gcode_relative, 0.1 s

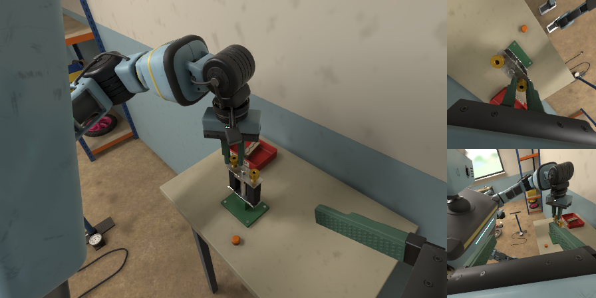R 390 -139 325, -20 94 -29, 98 21 0, 110. L 517 147 153, 0 0 -100, -71 71 0, 20. Base. Camera 303 -189 541, 37 65 -67, 84 -54 -7

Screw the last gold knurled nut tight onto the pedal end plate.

T2 G91 G1 X0.0 Y0.0 Z0.0 A0.1 B-0.2 C-10.7 S0.0
